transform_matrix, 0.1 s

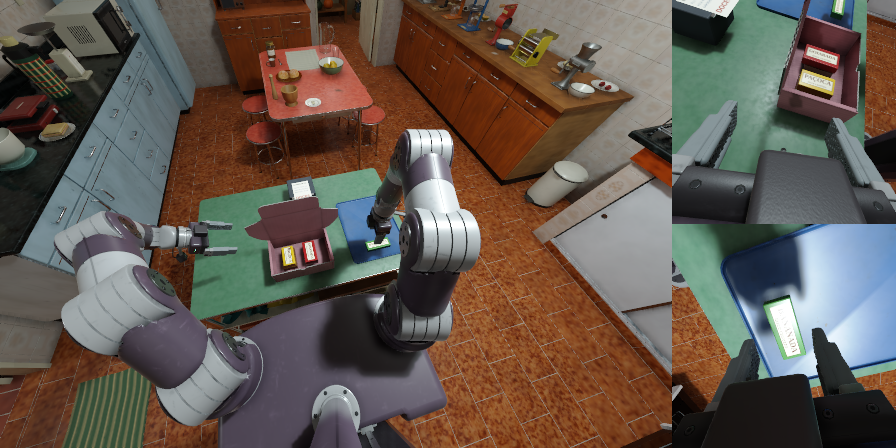R 392 -282 104, 0 2 -100, 99 -12 0, 57. L 476 235 170, 10 -81 -57, -99 -13 1, 94. Base. Camera 11 -18 851, 52 -14 -84, -26 -96 0
right matrix: 0.121 0.993 0.002 0.392 0.992 -0.121 0.019 -0.282 0.019 -0.001 -1.000 0.104; gripper: 0.057
left matrix: 0.086 -0.991 0.100 0.476 -0.568 -0.131 -0.812 0.235 0.819 0.013 -0.574 0.170; gripper: 0.094
base: 0.000 0.000 0.000

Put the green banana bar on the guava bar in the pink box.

right matrix: 0.020 1.000 0.006 0.391 1.000 -0.020 0.008 -0.307 0.008 0.006 -1.000 0.104
left matrix: 0.086 -0.991 0.100 0.476 -0.568 -0.131 -0.812 0.235 0.818 0.013 -0.575 0.170
